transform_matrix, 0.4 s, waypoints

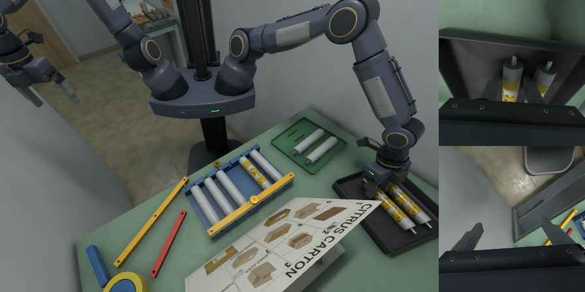R 341 -391 1130, 0 0 -100, 0 100 0, 110. L 521 582 827, 24 9 -97, -35 94 0, 44. Base. Camera 810 135 1454, -63 -8 -78, -1 100 -9
right matrix: -1.000 0.000 -0.002 0.341 0.000 1.000 0.001 -0.391 0.002 0.001 -1.000 1.130; gripper: 0.110
left matrix: -0.906 -0.346 0.245 0.521 -0.335 0.938 0.086 0.582 -0.259 -0.004 -0.966 0.827; gripper: 0.044
base: 0.000 0.000 0.000

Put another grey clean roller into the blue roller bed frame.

right matrix: -1.000 0.000 -0.001 0.341 0.000 1.000 0.001 -0.390 0.001 0.001 -1.000 1.130
left matrix: -0.914 -0.325 0.242 0.517 -0.315 0.946 0.080 0.580 -0.255 -0.003 -0.967 0.870
